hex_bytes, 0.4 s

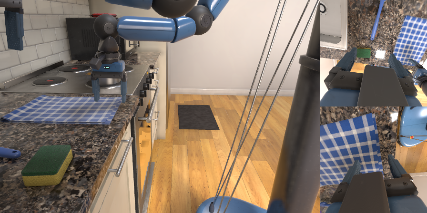R -168 253 712, -4 100 1, 100 4 -3, 80. L -308 51 434, -17 99 1, 8 0 100, 94. Camera 1204, 0 37 93, 100 0 0

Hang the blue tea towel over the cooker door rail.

7FD7E2838800800800257800800800800800800000
